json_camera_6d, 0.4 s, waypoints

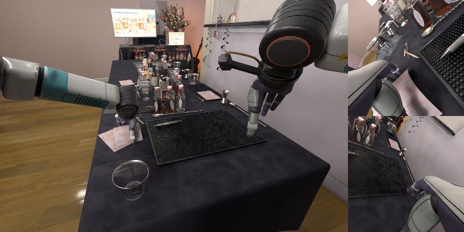R 194 10 391, 0 88 48, 44 -43 79, 93, tips 15 -10 122, 21 103 119, 4 105 123, -13 105 119, -28 101 98. L -186 73 680, -7 89 45, 34 44 -83, 93, tips 15 17 119, 21 -104 118, 4 -112 119, -12 -105 119, -28 -100 99. Camera 400, 0 -88 -48
{"right": {"position": [0.194, 0.010, 0.391], "rotation": [-0.899, -0.210, 0.385, 0.439, -0.430, 0.789], "gripper": 0.093, "thumb": [0.015, -0.010, 0.122], "index": [0.021, 0.103, 0.119], "middle": [0.004, 0.105, 0.123], "ring": [-0.013, 0.105, 0.119], "little": [-0.028, 0.101, 0.098]}, "left": {"position": [-0.186, 0.073, 0.680], "rotation": [0.938, -0.097, 0.333, 0.341, 0.444, -0.829], "gripper": 0.093, "thumb": [0.015, 0.017, 0.119], "index": [0.021, -0.104, 0.118], "middle": [0.004, -0.112, 0.119], "ring": [-0.012, -0.105, 0.119], "little": [-0.028, -0.100, 0.099]}}

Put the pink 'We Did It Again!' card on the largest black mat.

{"right": {"position": [0.194, 0.010, 0.391], "rotation": [-0.899, -0.210, 0.385, 0.438, -0.431, 0.789], "gripper": 0.093, "thumb": [0.015, -0.010, 0.122], "index": [0.021, 0.103, 0.119], "middle": [0.004, 0.105, 0.123], "ring": [-0.013, 0.105, 0.119], "little": [-0.028, 0.101, 0.098]}, "left": {"position": [-0.186, 0.071, 0.675], "rotation": [0.938, -0.134, 0.320, 0.346, 0.419, -0.839], "gripper": 0.090, "thumb": [0.015, 0.007, 0.121], "index": [0.021, -0.097, 0.121], "middle": [0.004, -0.103, 0.123], "ring": [-0.012, -0.099, 0.119], "little": [-0.028, -0.098, 0.101]}}
